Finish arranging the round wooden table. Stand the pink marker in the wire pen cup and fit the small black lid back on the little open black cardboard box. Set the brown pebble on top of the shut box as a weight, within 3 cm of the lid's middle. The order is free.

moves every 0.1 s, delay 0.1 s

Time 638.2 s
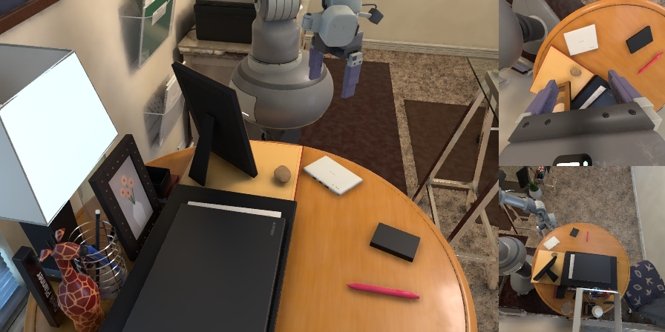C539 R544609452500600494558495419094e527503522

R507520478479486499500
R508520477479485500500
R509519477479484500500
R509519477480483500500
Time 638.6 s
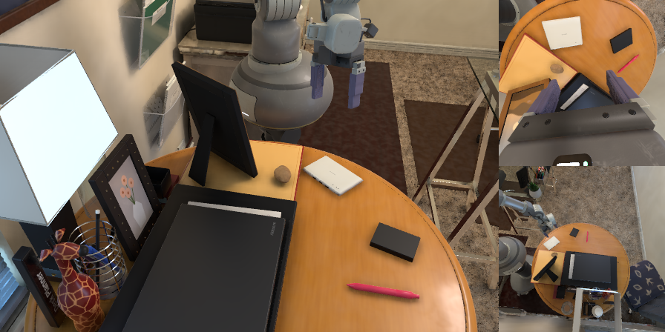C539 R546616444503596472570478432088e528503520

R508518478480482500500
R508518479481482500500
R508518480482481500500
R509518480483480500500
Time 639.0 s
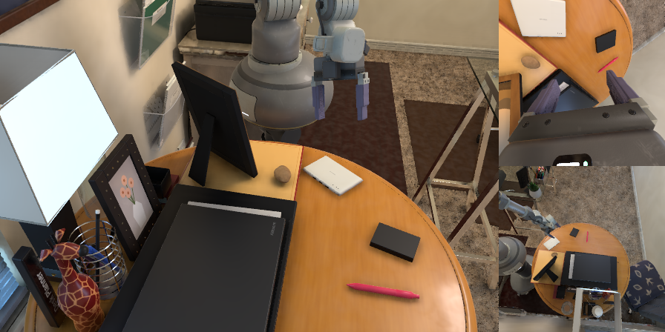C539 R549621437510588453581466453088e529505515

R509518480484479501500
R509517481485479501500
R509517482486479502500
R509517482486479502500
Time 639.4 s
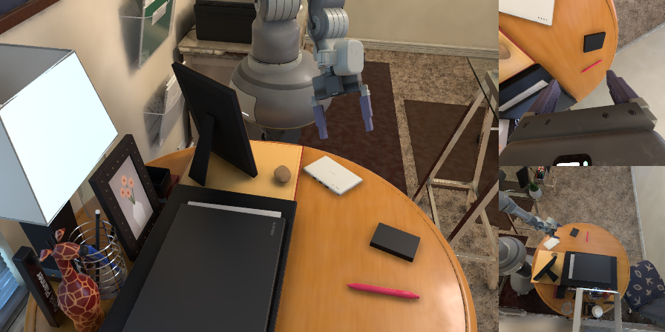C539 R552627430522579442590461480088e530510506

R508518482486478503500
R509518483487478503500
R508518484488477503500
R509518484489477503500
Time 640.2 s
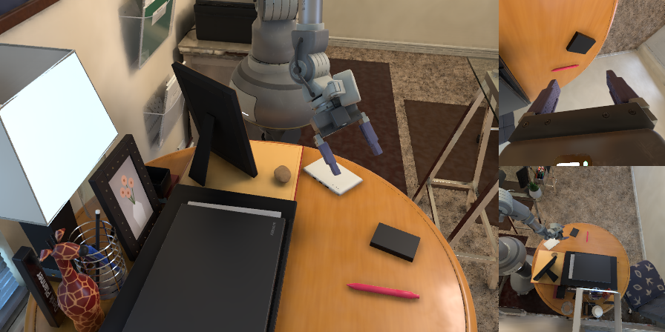C539 R558638419547565440588471537088e527523486

R508519486490477505500
R508520486490477505500
R509522486490478505500e500526478
R510525486490478505500
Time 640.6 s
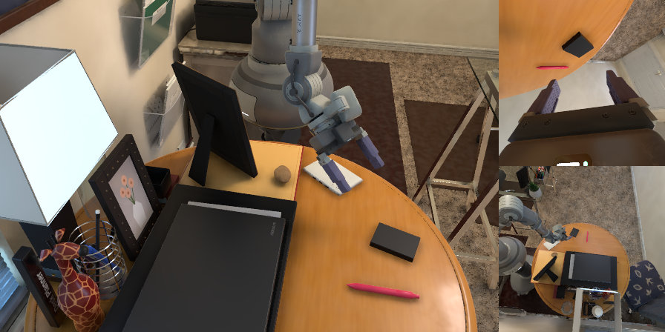C539 R561644414558562447576482562088e525532477

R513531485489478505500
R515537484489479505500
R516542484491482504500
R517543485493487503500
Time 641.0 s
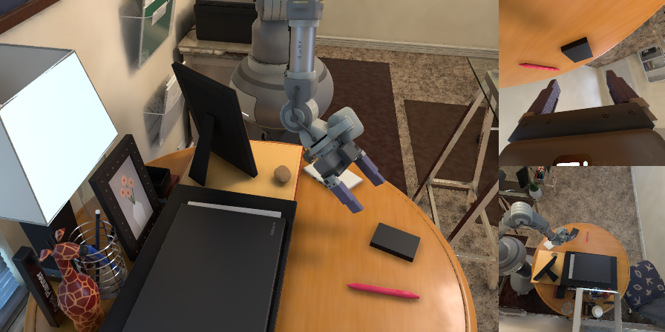C539 R565654408566560455559495580088e526545469

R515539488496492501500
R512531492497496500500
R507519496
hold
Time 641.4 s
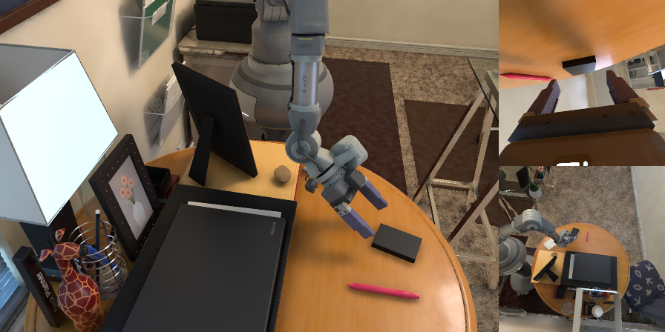C539 R570667404570559459551500586088e527556463

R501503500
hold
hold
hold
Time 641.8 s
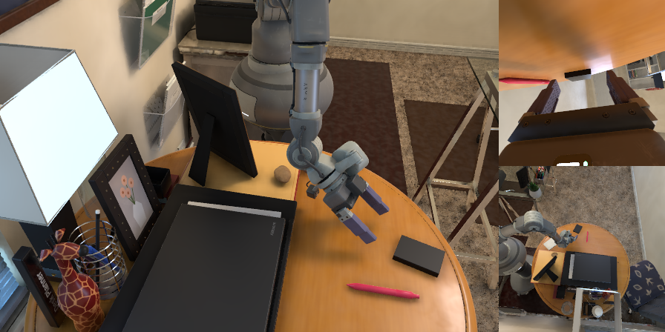C539 R570668404570559459551500586088e527557463

hold
R511503490
R523505481e515510498
R531508475
R531510475500501501500
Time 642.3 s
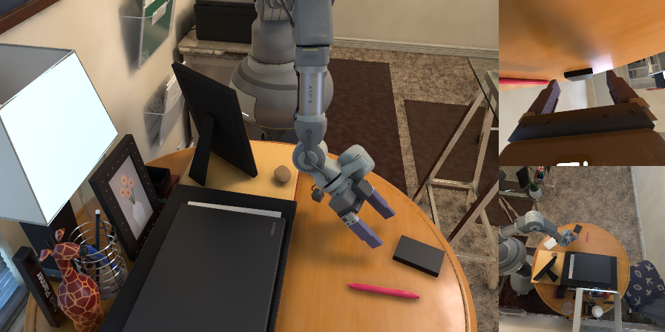C539 R576669399570559459551500586088e531560462

R524511480
R516512487
R509509493500501500500
hold
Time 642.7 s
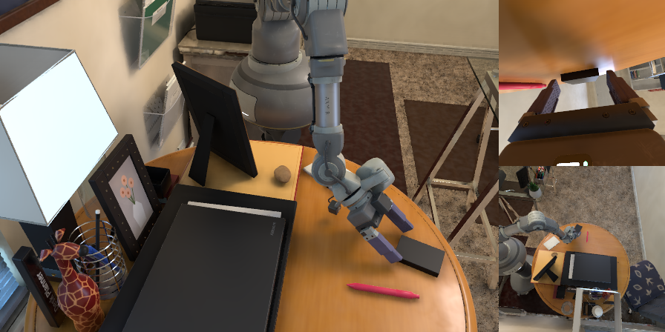C539 R582673394569559459551500586088e534566461

hold
R500501501500500500474
hold
hold
hold
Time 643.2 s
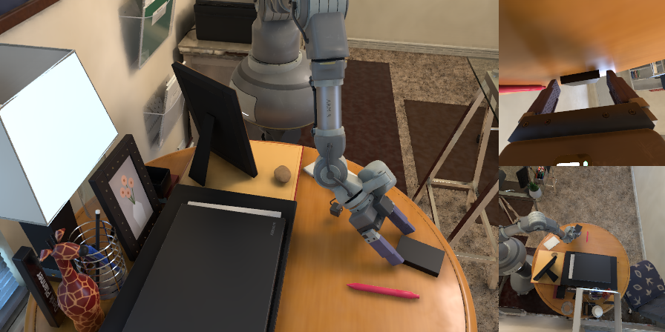C539 R583673393569559459552500586078e534566461

hold
hold
hold
R500500500500500500494
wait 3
R498484499500502500500
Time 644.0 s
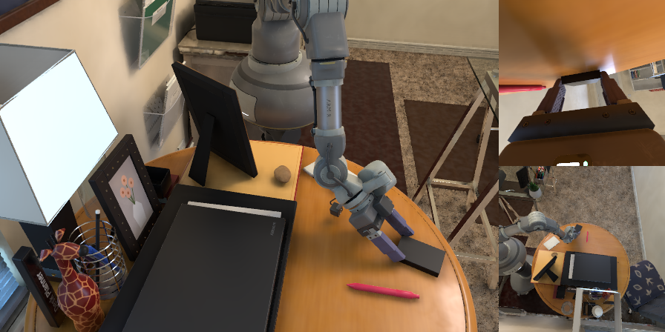C539 R583673393569559459552500586066e534566461

R494468497501504501500
R485453492502510502500
R477449488504516503500e498450520
R470454484505521503500e498455520
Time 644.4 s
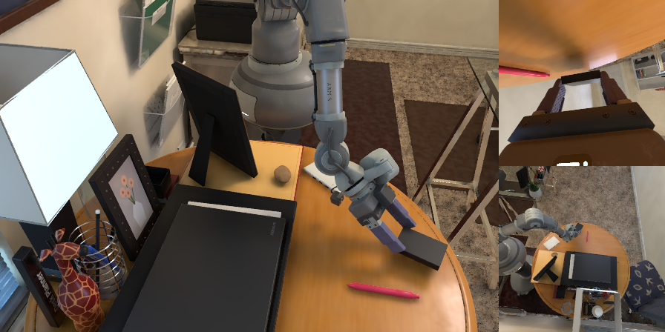C539 R579661391564561454559499580066e533555465

R467462483506523502500e499462519
R465471483505524502500
R465477483504525502500
R465481484503526503500
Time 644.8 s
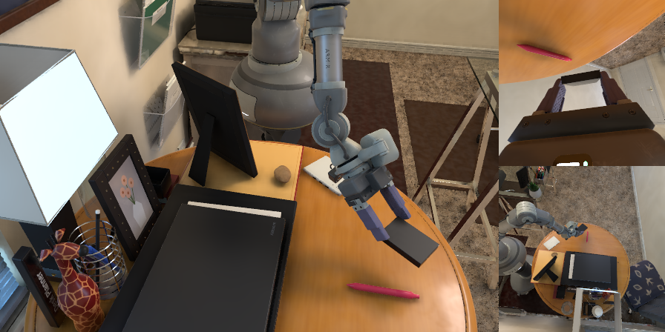C539 R568649385549566442579496562066e533544470

R465484485503526503500
R464486487502526503500
R464487488501525503500
R464488489501525503500
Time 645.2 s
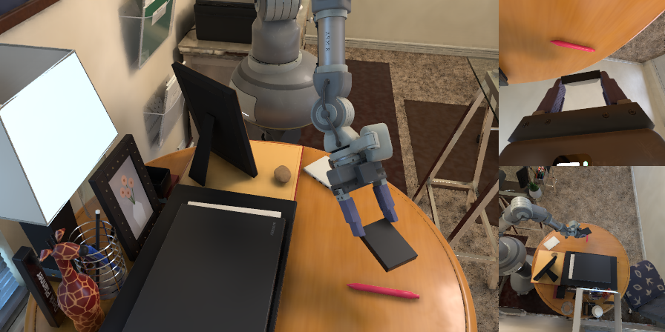C539 R556644381528569433593497536066e536539474

R465490490500526504500
R465492492500526504500
R465492494499526505500
R465492496499526505500
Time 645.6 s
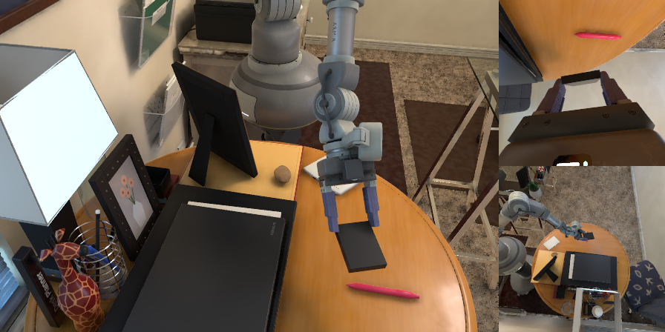C539 R544641378506570429600500508066e546538477

R465493497499526506500
R466494498498526506500
R466495500498525506500
R466496502498525506500
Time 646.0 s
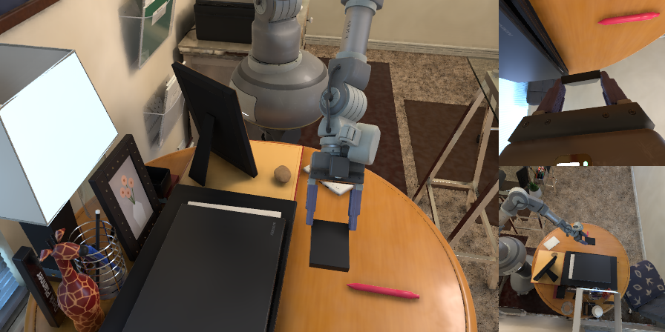C539 R533639377481569430598505479066e559543480

R466496504498525506500
R466497506498525506500
R466498508498526506500
R466500510499526506500e522529500
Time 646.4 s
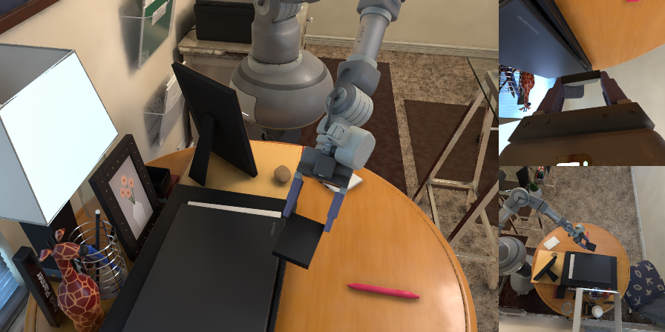C539 R521638379459567438587510452066e569551481

R467501512499526505500
R467502515499525505500
R467502518499525504500
R467503521499525503500
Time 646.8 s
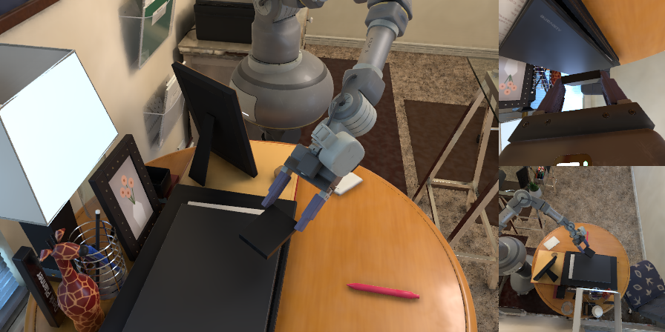C539 R510638383439564452569513429066e573560480

R468503523499526503500
R469504526499526502500
R470505528499526502500
R470505531499526501500
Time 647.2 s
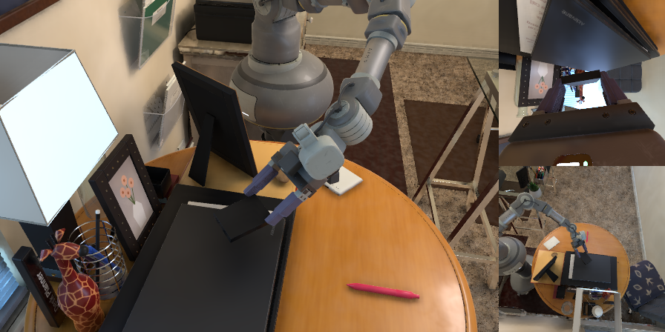C539 R500639391427562471545513412066e574566478

R471506534499526501500
R471506536499525501500
R472506538498525501500
R471507541498525502500
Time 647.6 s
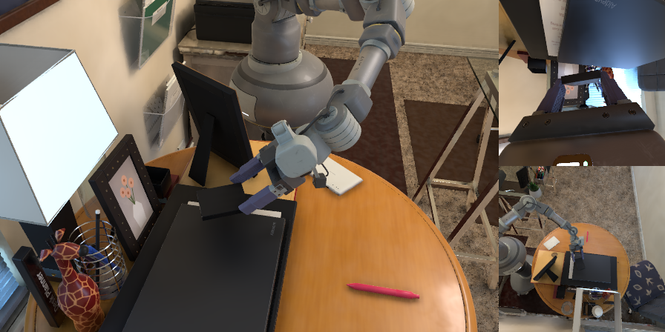C539 R491641403421561493518512402066e572570475

R469507543498526502500
R465508547498526503500
R460509549498525504500
R454511550498521505500
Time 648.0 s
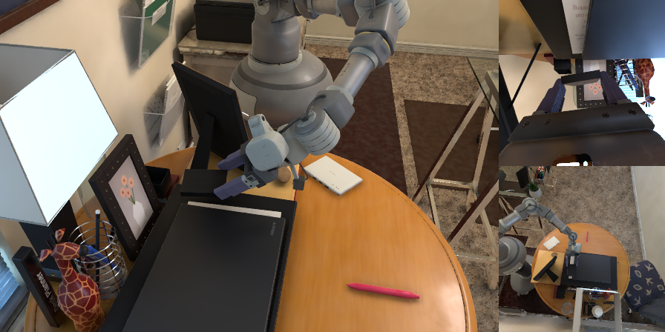C539 R480643417420559514489509401066e569573473

R449512547499516505500
R449513539499509504500
R452512530500502503500
R459511520500497503500
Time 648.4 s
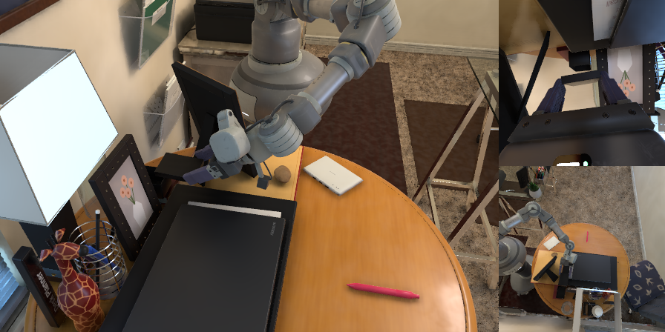C539 R463647431420555525475507403066e564577469

R467508513500495502500
R479505506
R489503503500497500500
hold
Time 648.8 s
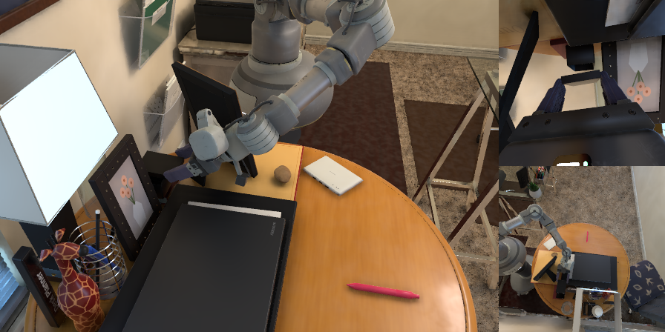C539 R454649434418554522479507403066e562578467

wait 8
R500501501
hold
hold
R490507503499500501500
R480513505
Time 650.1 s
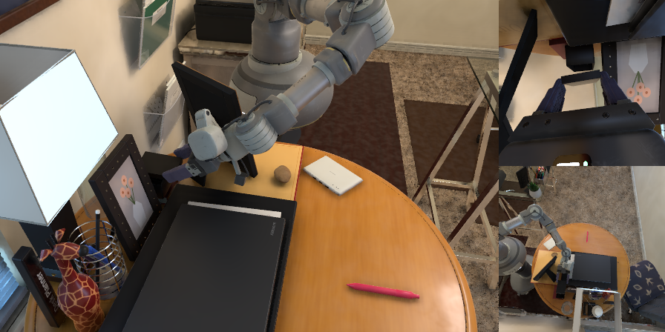C539 R454649434418554521480507402066e561579467

R477517506
R480515505
R489511503
R494508502500499501500
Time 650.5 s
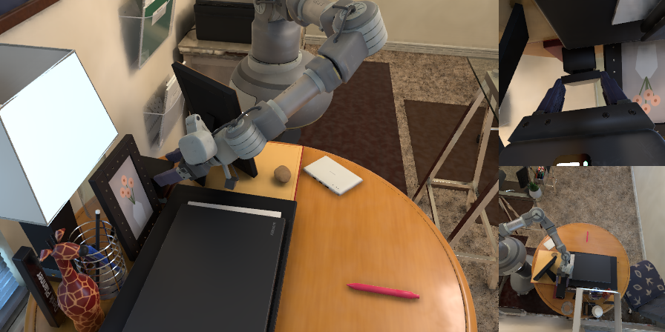C539 R447654436418553521479506402066e557583465

R497505503
R497503504
R497502504499500499500
R498503503
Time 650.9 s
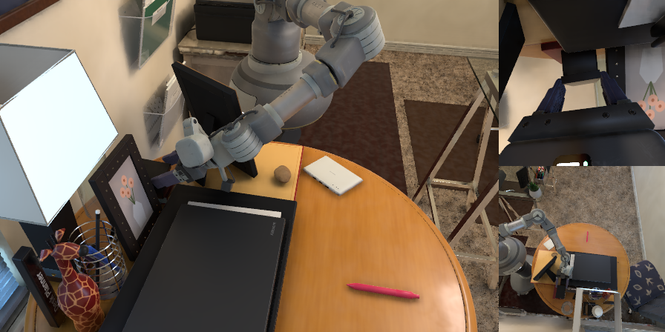C539 R446655437417553520480506402066e557584464

R499504502497500498500
R500505501496500498500
R500506501495500497500
R500507500495500496500
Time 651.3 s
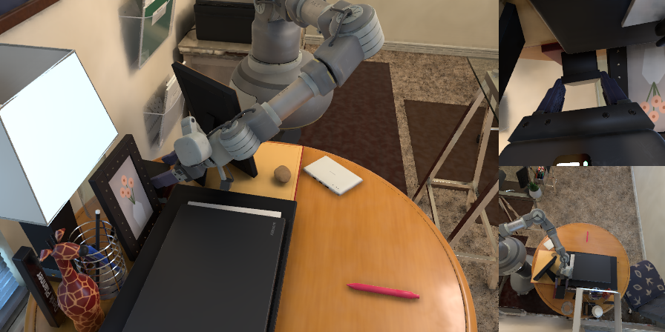C539 R446656437419555518480503402066e556582464

R500507501495500497500
R500506501
R500504501498500499500
hold
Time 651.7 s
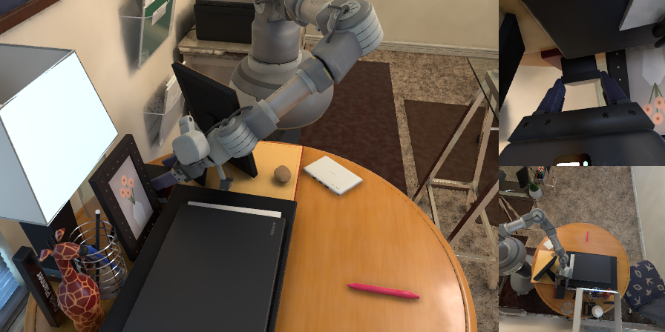C539 R446658437420558515480499402066e555581464

hold
R500503500500500499514
R500503500500500500506
hold
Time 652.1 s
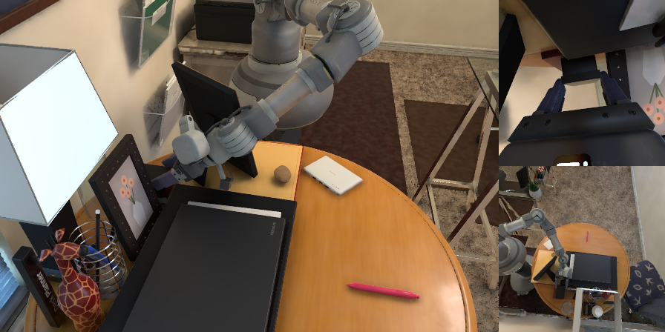C539 R446658437420559516480499402066e555580464

hold
hold
hold
R500500501
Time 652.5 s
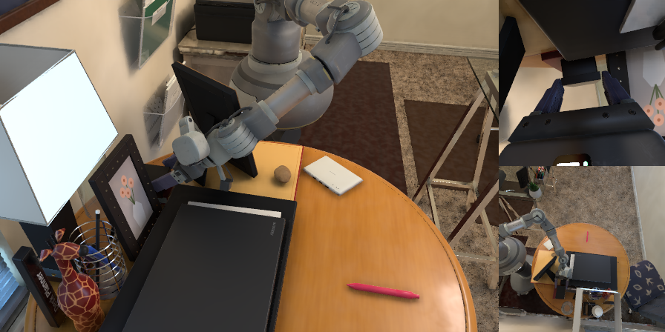C539 R446659437420558515480499402072e555581464

hold
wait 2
R510497498
R522492495
R535485490
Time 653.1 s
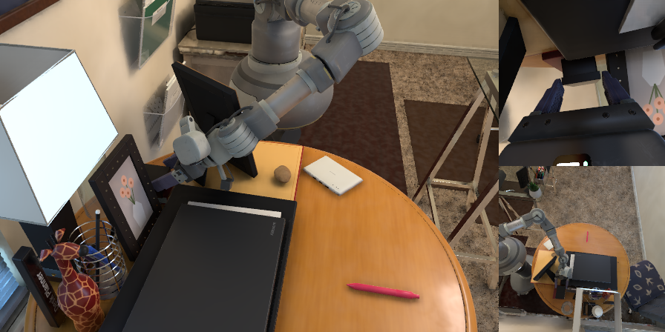C539 R448658436420559515480499402072e557580465

R542479486
R545477477498499499500
R545478469495498498500
R544482458490495497500
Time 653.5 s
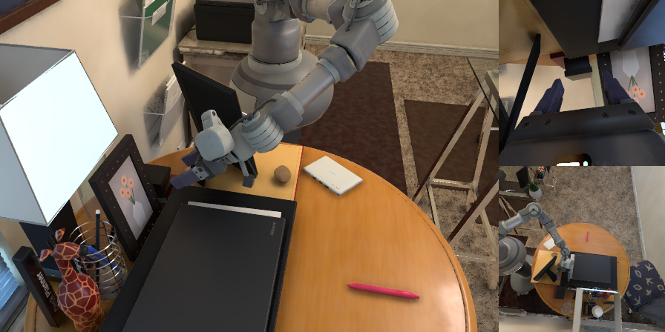C539 R462650430421559513482497402072e565575470

R541486450485492495500
R537490446482490494500
R532494446480489493500
R528497449479489492500
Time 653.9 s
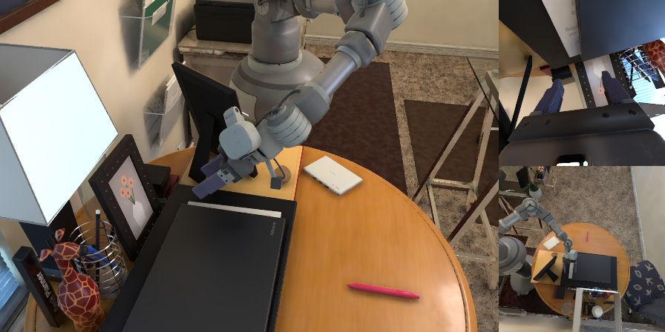C539 R475646413424565494490480402072e569570473

R526498453479489491500
R526498457479489490500
R527498461479489489468
R529498464480489487500
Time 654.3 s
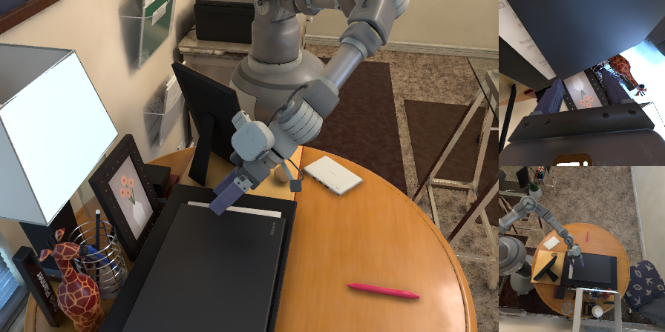C539 R484646398433568470498458409072e568565474

R531498468481489486500
R532498472482489484500
R533498476484490483500
R535499479485490481500
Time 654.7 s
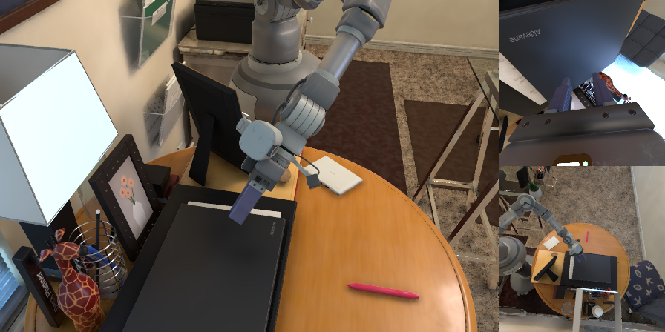C539 R494645387449569449500441419040e561554474

R536499481487490480500
R536499482488490479500
R537499484490490478500
R538500485492490477500
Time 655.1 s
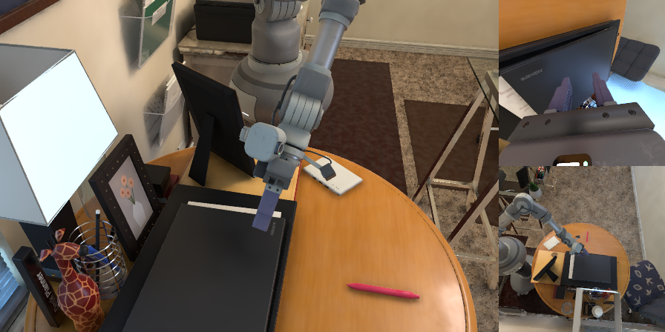C539 R506645381471570435494431428040e544543473

R539500485495490476500
R539501486498490476500
R540502487501490476500
R539503488505491477500
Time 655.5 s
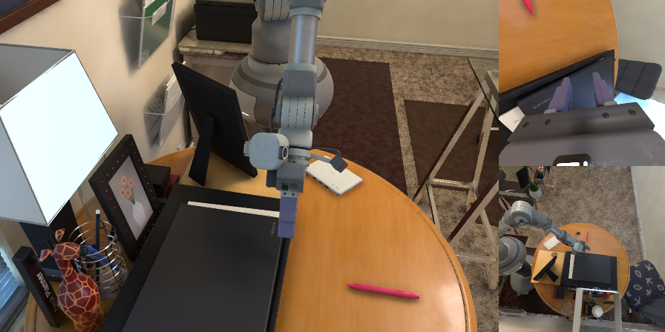C539 R519646377496572431483432429040e522539472

R539504489509491477500
R537505491513492479500
R535507493516493481500
R532508495518493484500
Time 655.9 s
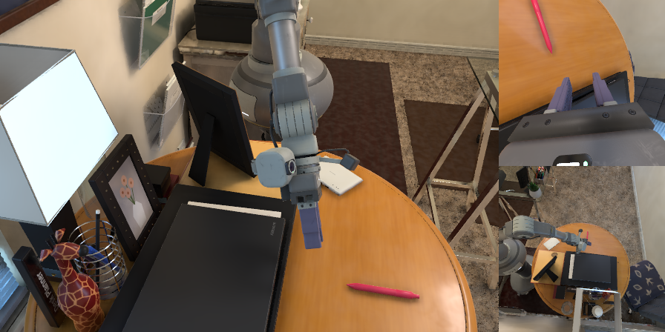C539 R531648373520579441475446420040e507545469

R531510496520494486500
R530513497521494487500
R529516497522495489500
R529522497523495490500
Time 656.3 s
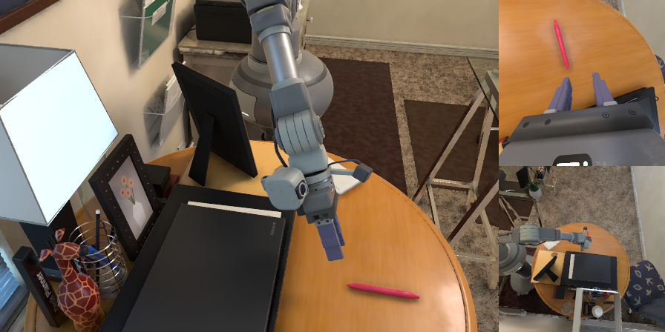C539 R541651371535586463474471408040e505557464

R528527498522495491500
R526534498519496493500
R522539499515496494500
R517537500510498496500
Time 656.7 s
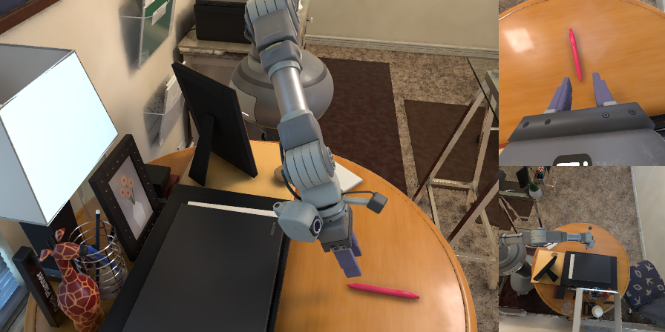C539 R550661370544589485478495403040e513579457

R511532500505499498500
R505520500
hold
hold
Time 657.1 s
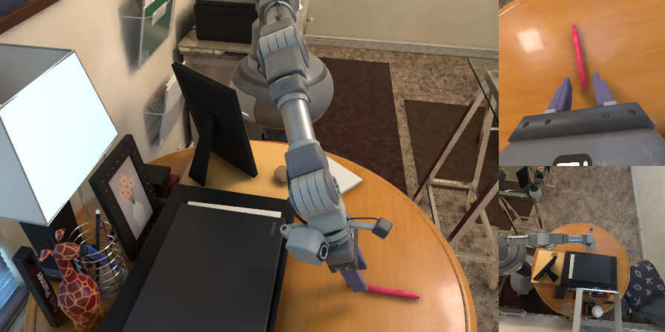C539 R553669370546588490478500402040e517592456

hold
hold
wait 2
R502506500500499500500
R504512500
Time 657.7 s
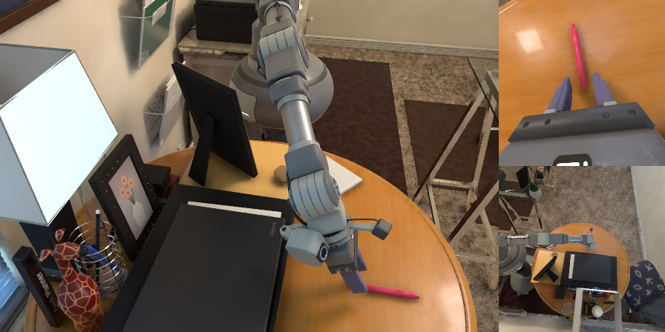C539 R553670370546588490479500402040e518592456

R505515500501498500500
R504513499
hold
R501505500
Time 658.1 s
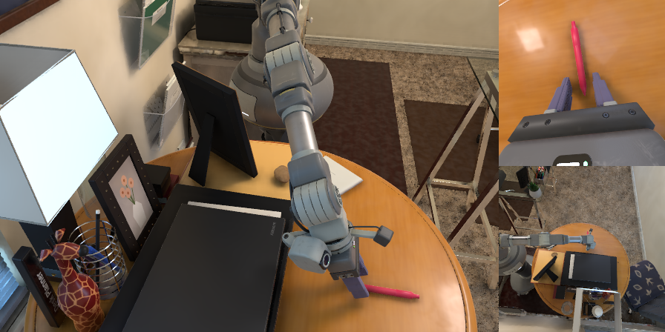C539 R554674370546588491480501402040e522602457

hold
R501501501499500500460
hold
hold
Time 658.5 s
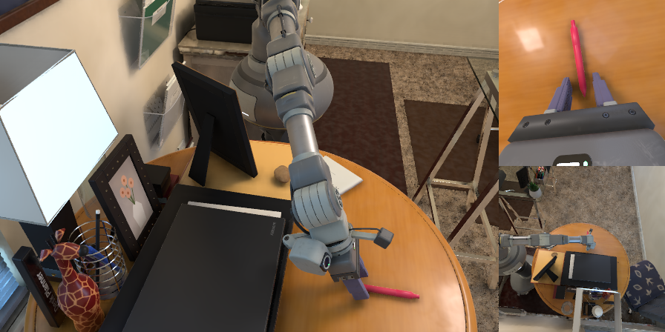C539 R554674370546588491480500402040e521601457

hold
hold
hold
hold
